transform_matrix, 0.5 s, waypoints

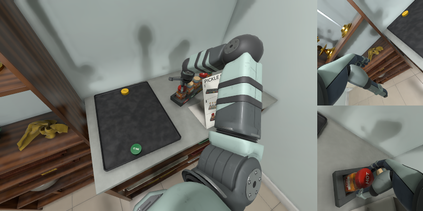R 497 -556 119, 0 0 -100, 62 -79 0, 66, tips 12 0 105, 20 78 105, 5 78 105, -8 34 55. L 380 228 321, 0 0 -100, -100 0 0, 81, tips 13 10 103, 18 -89 104, 3 -89 105, -11 -90 102. Base. Head -39 49. Camera 115 -50 640, 51 -41 -75, -63 -78 0
right matrix: 0.785 0.619 -0.004 0.497 0.619 -0.785 -0.001 -0.556 -0.004 -0.002 -1.000 0.119; gripper: 0.066; thumb: 0.012 0.000 0.105; index: 0.020 0.078 0.105; middle: 0.005 0.078 0.105; ring: -0.008 0.034 0.055
left matrix: -0.002 -1.000 0.000 0.380 -1.000 0.002 0.000 0.228 0.000 0.000 -1.000 0.321; gripper: 0.081; thumb: 0.013 0.010 0.103; index: 0.018 -0.089 0.104; middle: 0.003 -0.089 0.105; ring: -0.011 -0.090 0.102
base: 0.000 0.000 0.000
head: -0.676 0.849

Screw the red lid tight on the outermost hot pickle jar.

right matrix: 0.787 0.617 -0.003 0.497 0.617 -0.787 0.000 -0.556 -0.002 -0.002 -1.000 0.119; gripper: 0.049; thumb: 0.013 0.008 0.105; index: 0.020 0.071 0.105; middle: 0.006 0.070 0.105
left matrix: -0.002 -1.000 0.000 0.379 -1.000 0.002 0.000 0.228 0.000 0.000 -1.000 0.321
head: -0.674 0.849
